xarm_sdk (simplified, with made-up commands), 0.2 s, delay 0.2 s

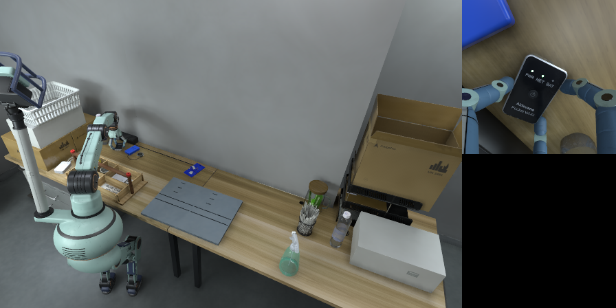R 659 132 20, 0 0 -100, -8 100 0, 66, tips 0 -44 147, 33 20 146, -34 22 147. Base. Camera -1105 -770 1329, 80 2 -60, 6 -100 4
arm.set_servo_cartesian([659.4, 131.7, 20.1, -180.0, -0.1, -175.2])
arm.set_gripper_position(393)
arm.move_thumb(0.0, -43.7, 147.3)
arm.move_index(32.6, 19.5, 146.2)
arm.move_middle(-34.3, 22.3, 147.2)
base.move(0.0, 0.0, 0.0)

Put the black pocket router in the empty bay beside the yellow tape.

arm.set_servo_cartesian([647.8, 135.5, 64.9, -180.0, -0.1, -179.0])
arm.set_gripper_position(303)
arm.move_thumb(0.0, -24.8, 143.3)
arm.move_index(29.6, 13.6, 145.3)
arm.move_middle(-21.4, 3.9, 142.1)
